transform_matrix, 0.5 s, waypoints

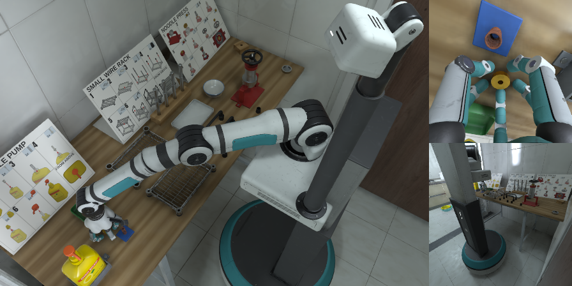R 548 519 775, 0 0 -100, 54 84 0, 43, tips 0 -29 147, 28 -9 146, 17 24 147, -17 24 147, -28 -9 147. Base. Camera -77 734 2093, 32 -48 -82, -83 -56 1
matrix: -0.839 0.545 -0.003 0.548 0.545 0.839 -0.003 0.519 0.001 -0.004 -1.000 0.775; gripper: 0.043; thumb: 0.000 -0.029 0.147; index: 0.028 -0.009 0.146; middle: 0.017 0.024 0.147; ring: -0.017 0.024 0.147; little: -0.028 -0.009 0.147
base: 0.000 0.000 0.000

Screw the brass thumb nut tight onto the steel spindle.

gripper: 0.024; thumb: 0.000 -0.019 0.147; index: 0.020 -0.007 0.147; middle: 0.012 0.016 0.147; ring: -0.012 0.016 0.147; little: -0.019 -0.006 0.147
